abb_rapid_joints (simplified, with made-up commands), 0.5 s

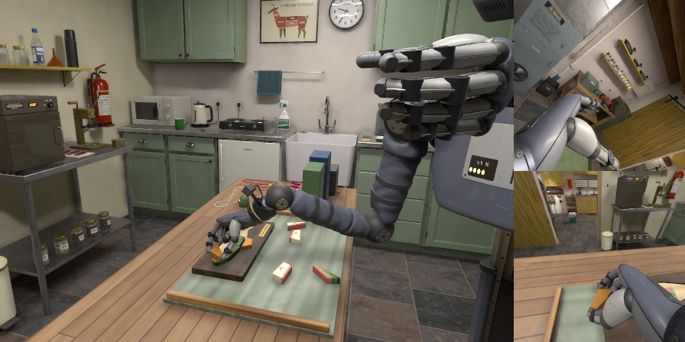R joints -7 13 26 116 0 -66 68, 473 -472 915, 57 14 -81, 27 -96 2, 23, tips 15 20 124, 15 73 126, 6 43 63, -10 41 57, -22 41 52. L joints 57 14 -32 128 -2 -95 129, 572 79 1370, 77 -63 -1, -63 -77 12, 96, tips 15 12 123, 21 -106 124, 4 -106 125, -13 -107 122, -28 -104 102. Torso joints 774. Base. Camera 826 288 1358, -51 -82 -26, -85 53 1
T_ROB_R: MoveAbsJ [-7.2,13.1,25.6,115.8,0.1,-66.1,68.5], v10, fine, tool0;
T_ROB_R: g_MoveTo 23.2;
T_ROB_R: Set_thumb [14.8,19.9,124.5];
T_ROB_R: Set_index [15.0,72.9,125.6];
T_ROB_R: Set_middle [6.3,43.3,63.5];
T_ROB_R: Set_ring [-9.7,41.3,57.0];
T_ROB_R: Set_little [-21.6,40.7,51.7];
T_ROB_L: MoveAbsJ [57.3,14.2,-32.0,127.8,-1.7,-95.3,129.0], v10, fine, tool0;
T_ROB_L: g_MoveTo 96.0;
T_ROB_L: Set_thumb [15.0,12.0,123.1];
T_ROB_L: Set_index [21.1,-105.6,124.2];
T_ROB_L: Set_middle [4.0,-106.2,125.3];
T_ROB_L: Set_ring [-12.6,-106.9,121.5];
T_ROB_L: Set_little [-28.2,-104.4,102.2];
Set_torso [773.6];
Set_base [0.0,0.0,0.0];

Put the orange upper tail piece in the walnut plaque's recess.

T_ROB_R: MoveAbsJ [-14.0,12.6,33.7,119.2,-8.3,-70.6,83.7], v300, fine, tool0;
T_ROB_R: g_MoveTo 9.0;
T_ROB_R: Set_thumb [15.3,31.8,122.5];
T_ROB_R: Set_index [16.3,60.5,123.5];
T_ROB_R: Set_middle [6.3,45.3,62.6];
T_ROB_R: Set_ring [-10.2,41.8,56.5];
T_ROB_R: Set_little [-21.3,40.8,51.5];
T_ROB_L: MoveAbsJ [57.2,14.2,-32.1,127.8,-1.8,-95.2,129.0], v10, fine, tool0;
